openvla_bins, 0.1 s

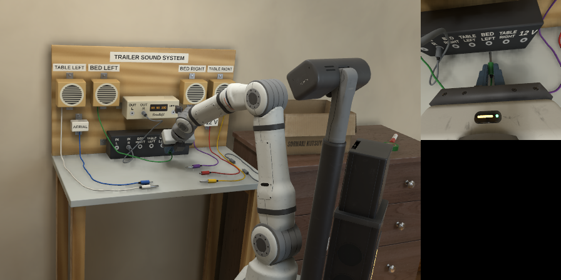R -149 34 1906, -35 45 82, 91 -4 41, 12. Base. Camera 686, 9 -95 -31

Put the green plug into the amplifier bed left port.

126 126 132 128 127 126 0 128 128 128
